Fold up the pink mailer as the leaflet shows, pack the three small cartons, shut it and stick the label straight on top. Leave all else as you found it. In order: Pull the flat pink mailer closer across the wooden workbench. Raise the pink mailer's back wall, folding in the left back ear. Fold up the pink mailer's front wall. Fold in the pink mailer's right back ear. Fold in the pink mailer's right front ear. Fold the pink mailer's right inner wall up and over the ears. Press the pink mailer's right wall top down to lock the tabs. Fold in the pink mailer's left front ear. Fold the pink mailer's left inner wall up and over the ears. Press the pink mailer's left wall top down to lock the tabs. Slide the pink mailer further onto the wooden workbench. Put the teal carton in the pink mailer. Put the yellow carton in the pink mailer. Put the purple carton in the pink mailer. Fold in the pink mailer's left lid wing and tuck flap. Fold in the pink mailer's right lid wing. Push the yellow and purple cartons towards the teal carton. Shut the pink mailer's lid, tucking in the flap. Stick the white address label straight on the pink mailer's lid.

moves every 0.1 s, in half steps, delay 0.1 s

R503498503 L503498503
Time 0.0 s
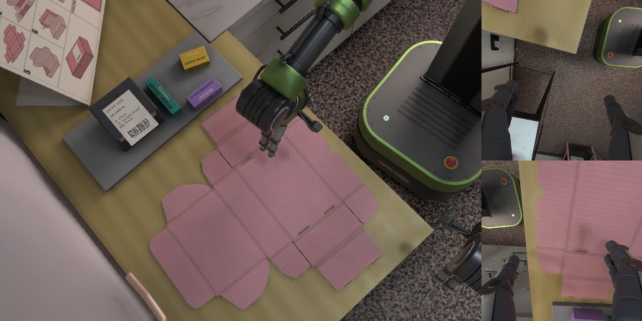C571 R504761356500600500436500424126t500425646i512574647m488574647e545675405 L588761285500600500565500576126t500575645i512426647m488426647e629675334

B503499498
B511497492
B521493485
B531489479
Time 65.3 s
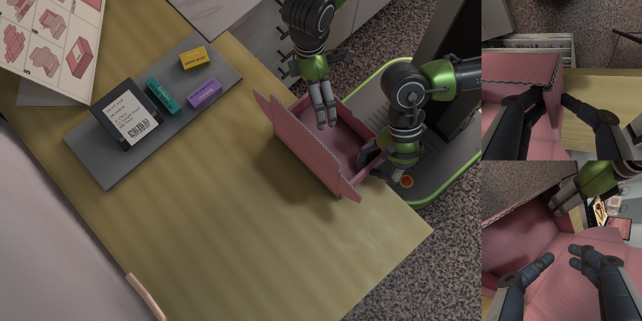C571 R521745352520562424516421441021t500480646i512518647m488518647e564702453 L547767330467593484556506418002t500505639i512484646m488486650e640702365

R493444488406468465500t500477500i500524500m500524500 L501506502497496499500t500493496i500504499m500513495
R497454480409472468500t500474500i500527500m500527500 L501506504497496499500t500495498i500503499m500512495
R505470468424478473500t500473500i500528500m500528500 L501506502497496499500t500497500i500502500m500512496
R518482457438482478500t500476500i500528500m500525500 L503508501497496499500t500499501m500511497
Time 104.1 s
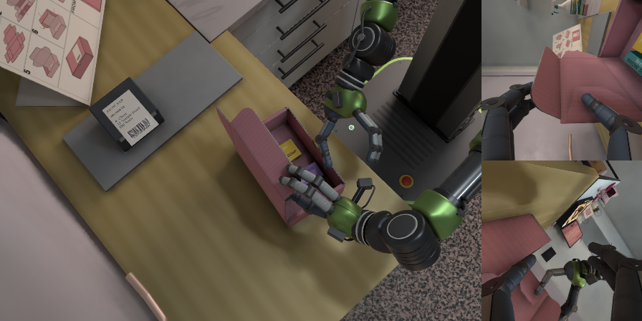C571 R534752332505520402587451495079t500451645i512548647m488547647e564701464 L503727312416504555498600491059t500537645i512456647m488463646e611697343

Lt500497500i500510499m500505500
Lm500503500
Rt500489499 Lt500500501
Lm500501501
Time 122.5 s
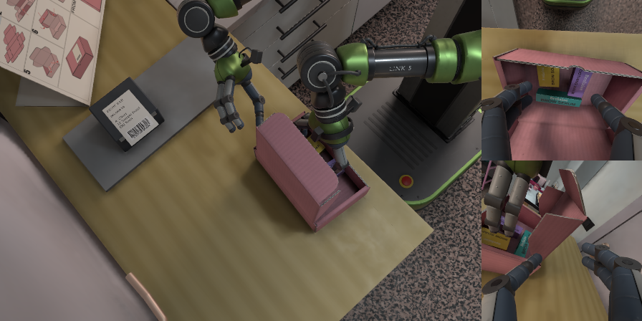C571 R482742350525521405441425468060t500461646i512538647m488538647e534697434 L518757337484598488561501421095t500557646i512444647m488444647e603697362

L503560501
L503554503t500503500
L505544502
L505532502
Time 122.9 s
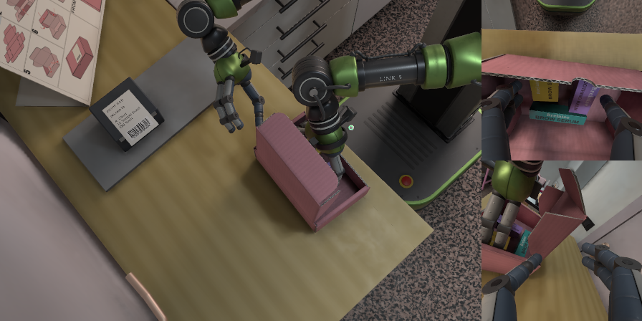C571 R482742350525521405441425468060t500461646i512538647m488538647e534697434 L517768338486599490561501421119t500569645i512433647m488433647e600696362

L503518501
L502508499
hold
hold
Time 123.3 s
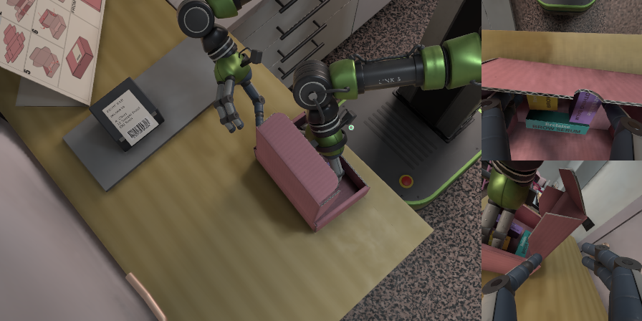C571 R482742350525521405441425468060t500461646i512538647m488538647e534697434 L518771338486599490561501421119t500569646i512433647m488433647e599696362

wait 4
L504498500
hold
hold
hold
Lt500496500i500504500m500503500
L504498499t500495500i500505500m500504500
Lt500495500i500505500m500504500
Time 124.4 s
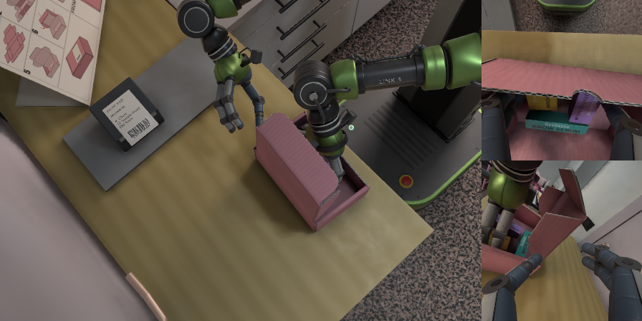C571 R482742350525521405441425468060t500461646i512538647m488538647e534697434 L518771338486599490561501421115t500567646i512435647m488434647e599696362

Lt500495500i500505500m500504500
Lt500495500i500505500m500504500
Lt500496500i500505500m500504500
Lt500496500i500505500m500504500
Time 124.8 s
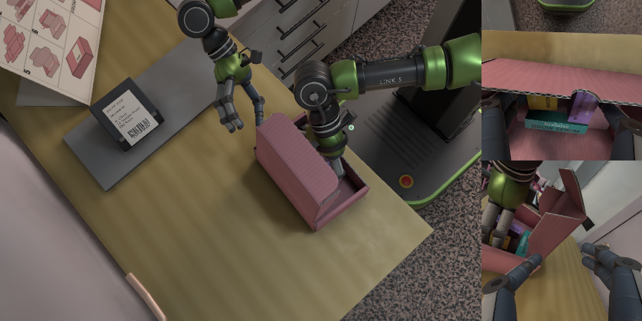C571 R482742350525521405441425468060t500461646i512538647m488538647e534697434 L518771337486599490561501421103t500560646i512441647m488439647e599696362

Lt500495500i500505500m500504500
L502500499i500505500m500504500
L501500497t500495500i500505500m500504500
Lt500495500i500505500m500504500
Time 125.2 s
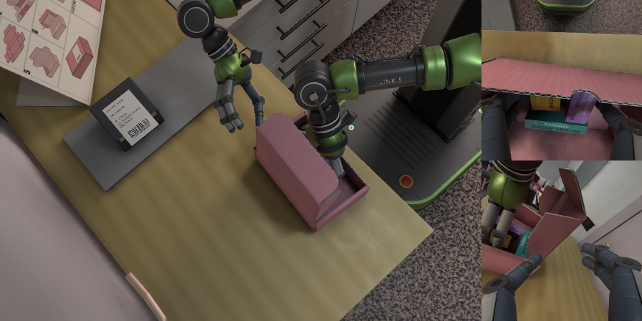C571 R482742350525521405441425468060t500461646i512538647m488538647e534697434 L518771337486599490561501421093t500556646i512446647m488444647e599696362

Lt500495500i500505500m500504500
Lt500495500i500505500m500504500
Lt500495500i500505500m500504500
Lt500495500i500505500m500504500
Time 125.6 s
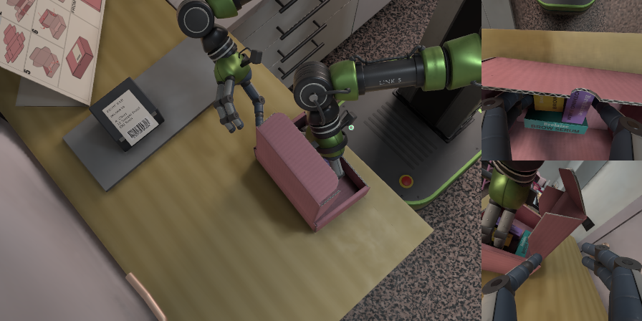C571 R482742350525521405441425468060t500461646i512538647m488538647e534697434 L518771337486599490561501421082t500550646i512452646m488448647e599696362

Lt500495500i500505500m500504500
L502494499t500501500i500501500m500504500
L500492496t500501500m500505500
L498492488
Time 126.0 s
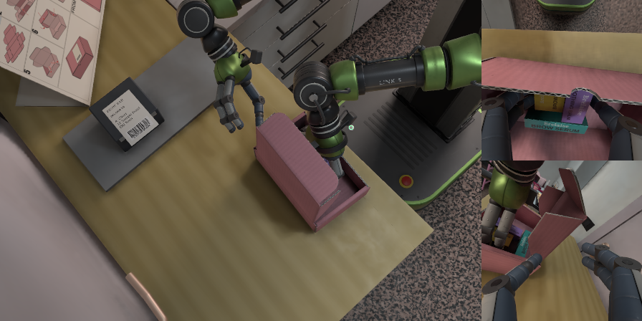C571 R482742350525521405441425468060t500461646i512538647m488538647e534697434 L518771337486599490561501421077t500547646i512454646m488452647e599696362

L494494483m500499500
L493500481t500495500i500503500m500501500
L494504483t500492500i500506500m500504500
L498504490t500490500i500508500m500507500
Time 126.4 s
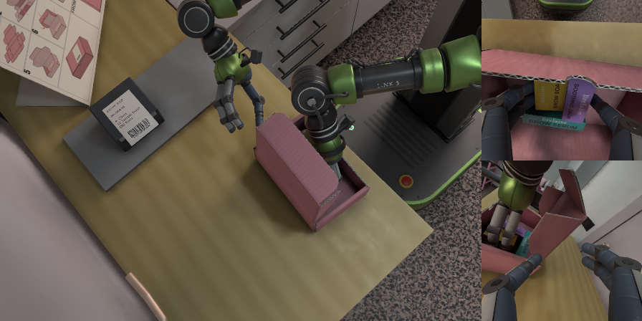C571 R482742350525521405441425468060t500461646i512538647m488538647e534697434 L517770335486599490561501421078t500549646i512454646m488453647e598695361

Lm500508500
Lt500491500i500509500m500509500
hold
Lt500491499
Lm500507499
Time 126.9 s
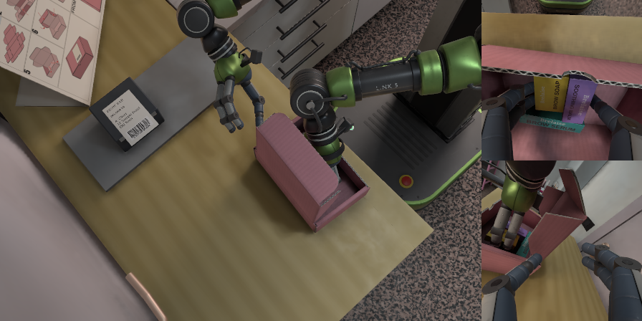C571 R482742350525521405441425468060t500461646i512538647m488538647e534697434 L516771333486599490561501421074t500547646i512455647m488455647e597695360

hold
hold
hold
hold
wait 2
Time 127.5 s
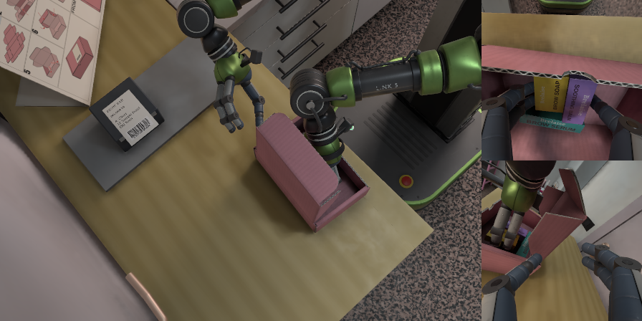C571 R482742350525521405441425468060t500461646i512538647m488538647e534697434 L516771333486599490561501421074t500547645i512455647m488455646e597695360

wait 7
Lt500491500i500507500m500507500
L502496499t500496500i500504500m500503500
L502486499t500501500i500499500m500499500
L504452500498500501500t500502500i500498500m500498500
L508418504496500506500t500503500i500497500m500497500
L515404512490500519500t500503500i500496500m500496500
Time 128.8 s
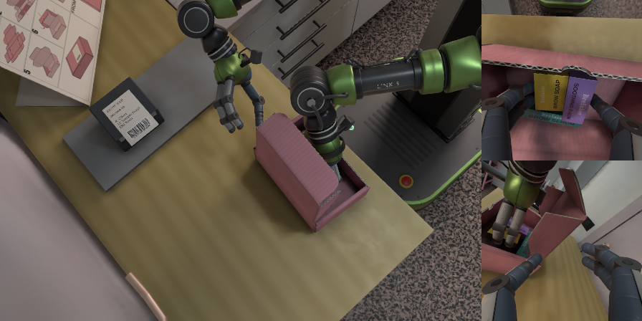C571 R482742350525521405441425468060t500461646i512538647m488538647e534697434 L516767333486598490561501421078t500549645i512453647m488453646e598695361

L523414521487502533500t500504500i500495500m500496500
L528440536492510548500m500497500
L529460549501518559500
L527474560512526568500
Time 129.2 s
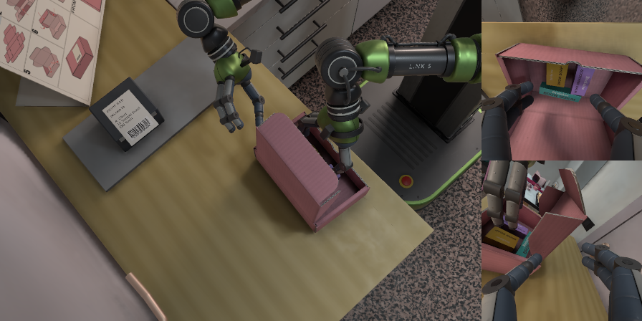C571 R482742350525521405441425468060t500461646i512538647m488538647e534697434 L519753338465592485557509419086t500552645i512449647m488449647e612700363

L524478566519530574500
L522482564520530576500
L519486561519530578500
L514490561515530582500
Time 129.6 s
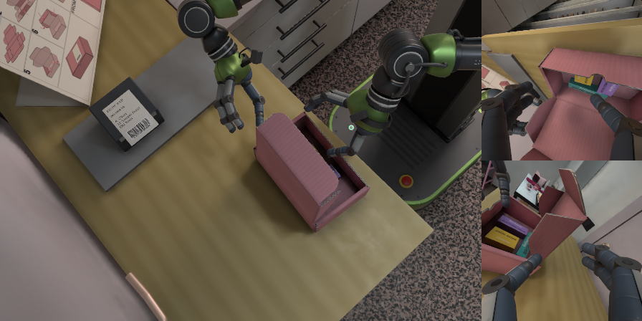C571 R482742350525521405441425468060t500461646i512538647m488538647e534697434 L522749349427569503532537413087t500553645i512448647m488449647e640702364

L514494561515530582500
L513498553513524570500
L510504539512520549500
L506514523506512528500
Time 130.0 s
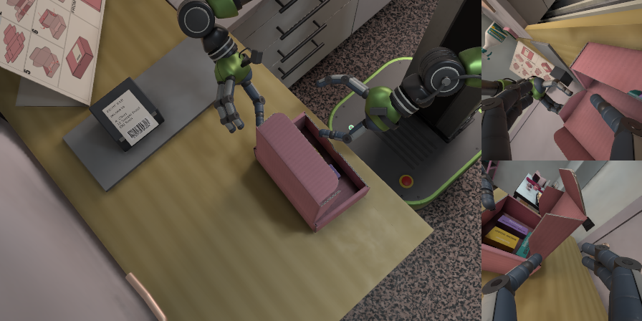C571 R482742350525521405441425468060t500461646i512538647m488538647e534697434 L523746359406529521497551414087t500553645i512448647m488449647e658698364

L502524510
L499536503501502504500
L495542498
L497534497
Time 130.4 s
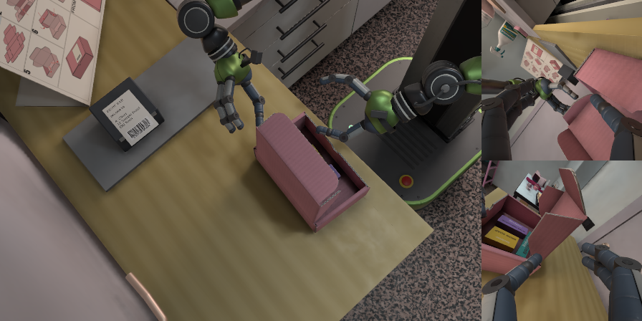C571 R482742350525521405441425468060t500461646i512538647m488538647e534697434 L523751361405521525489553416087t500553645i512448647m488449647e658698364

hold
Lt500506500
L505518502t500509500
Lt500510500
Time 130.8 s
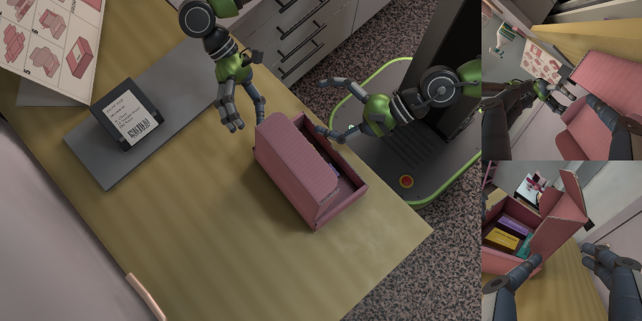C571 R483742350525521405442425468060t500461646i512538647m488538647e533697434 L522752361405520525488551415080t500546645i512448647m488449647e656699364

Lt500512500
Lt500514500
Lt500515499
Rt500502500i500498500m500498500 Lt500516499
R506504487502502493500i500499500m500499500 Lt500516498
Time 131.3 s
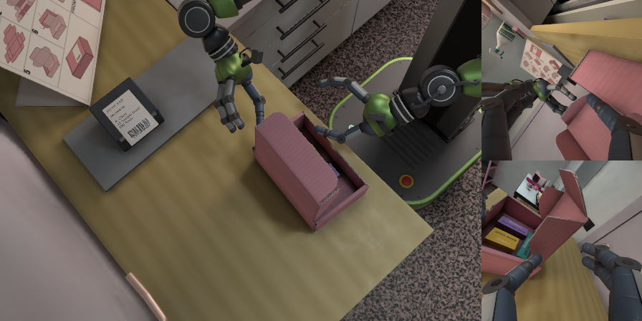C571 R483742350525521405442425468060t500461646i512538647m488538647e533697434 L522752361405520524488551415081t500547646i512448647m488449647e657699364

R514512469505504485500t500506499i500496499m500496499 Lt500517498
R520516463502500489500t500503500i500496500m500496500 Lt500517497
R520516469496492501500t500503500i500497500m500497500 Lt500518497
R523514483488480524500t500506499i500495500m500495500 Lt500518497
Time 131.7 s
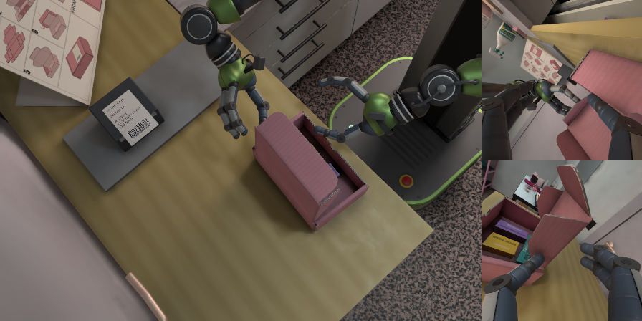C571 R485743346525521405437429468053t500466645i512535646m488535646e533697432 L522752361405520525488550414083t500549646i512448647m488449647e657699364

R528512494483470545500t500499500i500499500m500499500 Lt500519497
R531508503483468558500 Lt500519496
R531506510487472562500t500496501
R532504512502480563500t500497500 Lt500520496
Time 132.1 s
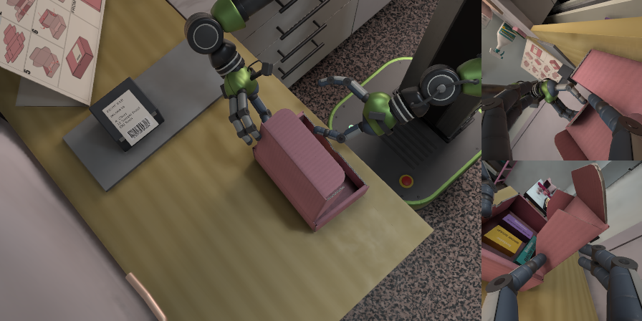C571 R489745344535519408459415467049t500467645i512533647m488532646e534697432 L522752361405519525488550414084t500550646i512448647m488449647e657699364

R536504510517486562500
R537504508525494555500t500499500
R536506510523500545500 Lt500519496
R528512513513506534500t500501500
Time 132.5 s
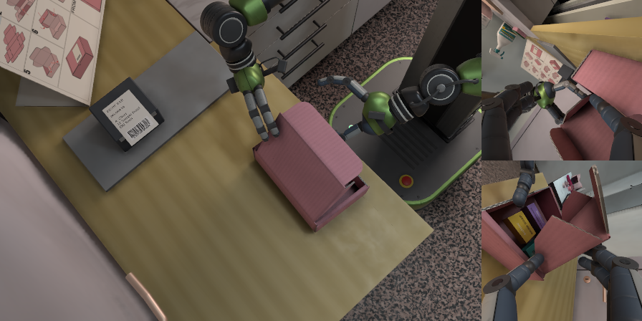C571 R494746347535534413493408461052t500464645i512534646m488533646e545700437 L522752361405520525488550414086t500552645i512448647m488449647e656699364

R523516515503510525500
R517520517493512515500
R515522518489512511500t500501500i500500501
R510518515489510506500 L507506497
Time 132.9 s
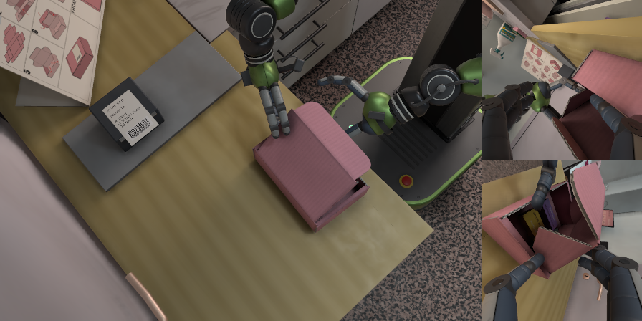C571 R498749349522546414510411455052t500465645i512533646m488533646e555702443 L522752361405519525488550414087t500553645i512448647m488449647e656699364

L508484499
Rt500495501 L525474514t500518497
Rt500492501i500496499 L547472534t500511498
Rt500491502i500495499 L548480538t500496502
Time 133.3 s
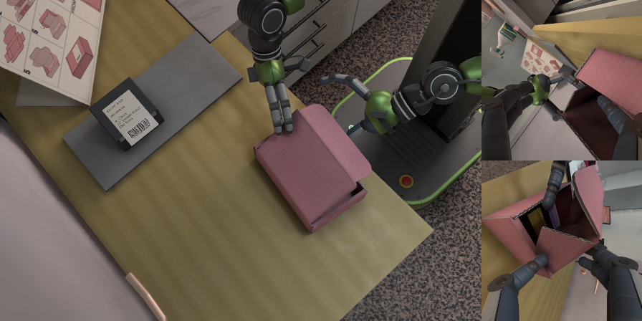C571 R500751351518542411510409459046t500472644i512536648m488533646e559702446 L523750362405521525489552415101t500567643i512448647m488449647e659698364

Rt500490502 L531488525t500487503
Rt500489502i500494498 Lt500485503
Rt500488501 Lt500489501
Rt500488501
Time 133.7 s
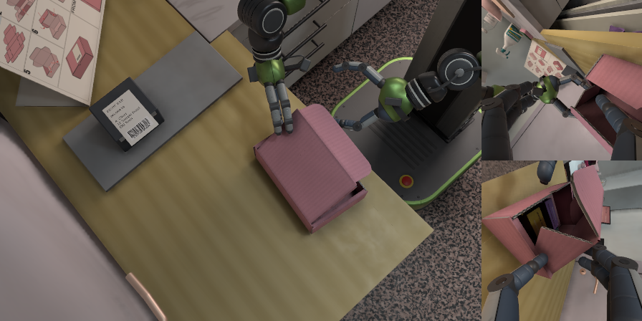C571 R500750351517543411511410459047t500470645i512535647m488533646e559702446 L530747367405521525489553416093t500559645i512448647m488449647e665696361

Rt500487501i500495498
R503508503t500486501
Rt500485502i500495499
Ri500495499 L498500501
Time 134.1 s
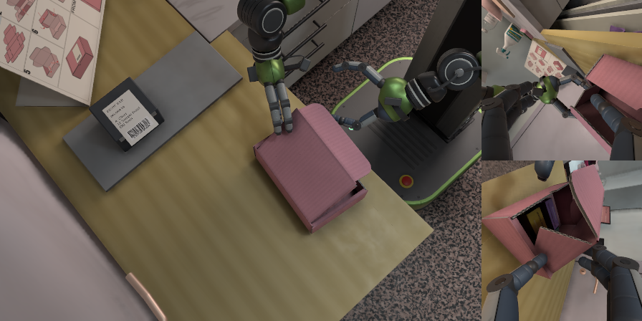C571 R499750351517543411511410459047t500469645i512534646m488533646e559702446 L530747367405521525489553416088t500553645i512448647m488449647e665696361

Rt500484501
Rt500483501i500495499
R501510504499500498500
Rt500482501
Ri500495500
R501510504499502498500t500481501 L503492501t500498500m500501500
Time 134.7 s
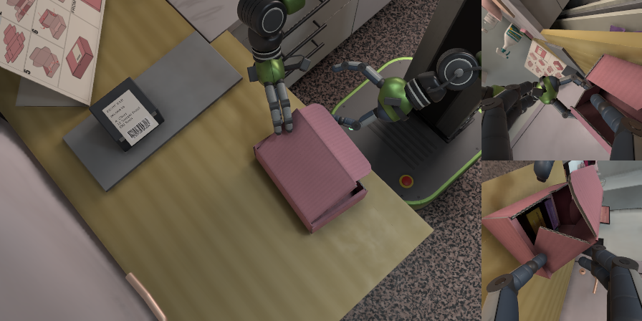C571 R499750351517542411511409459047t500469645i512533646m488533646e559702446 L529747367405521525489553416088t500553645i512448647m488449647e665696361

R501512504497506497500t500481501 L516464498500506500500t500491500i500506500m500507500
R501512504494510496500t500480500 L525436497500508500500t500496500i500504500m500503500
R502512506492512496500t500479501 L517418494t500489500i500508500m500508500
R502514506494510496500i500496499 L497426491t500501500i500500499m500499500
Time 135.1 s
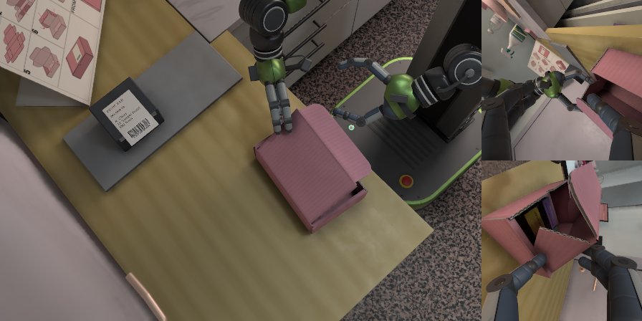C571 R499750351515540409508408461048t500468645i512533647m488533646e560702447 L532740366406521528487553416078t500548645i512452647m488453647e668695362

R501514504495506498500t500479501 L471452481i500499500
R501516504497504497500 L459482475
R501516504499502498500t500478500 L466512478
R503516503500498500500i500497499 L481532488
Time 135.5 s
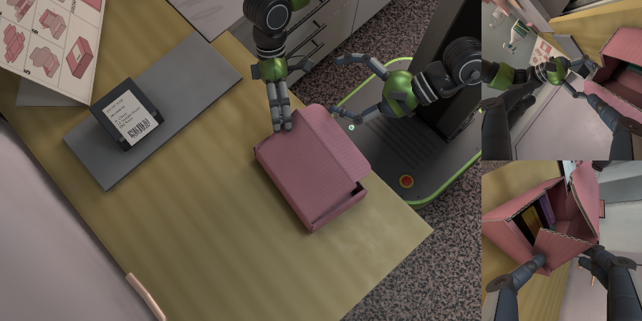C571 R499750351511537408506407464048t500468645i512533647m488533646e561702448 L528732363406521528486553416079t500548645i512452647m488452647e668695364

R503514503501496502500t500477500 L491546493
R503514503501492504500 L491548493
R505514502502490506500t500476500i500498499 L482546487t500501500
R505514502503486507500i500502500 L475540486
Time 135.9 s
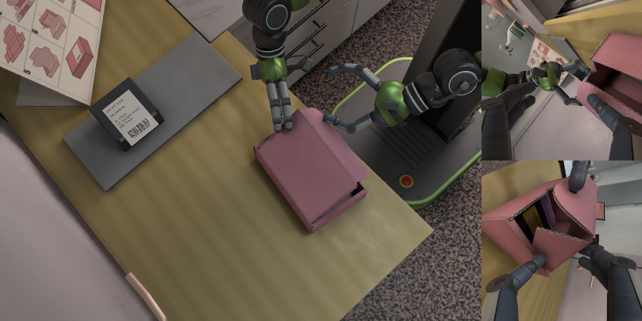C571 R500750351514537408510407464047t500468645i512530646m488533646e561702448 L526739362406520528486553416078t500548645i512452647m488452647e664696365

R505514502505484509500t500475500 L475534484t500502501
R505516502505482509500i500503501 L478528487t500503501
Rt500475500 L486520492
Rt500474500 Lt500505500
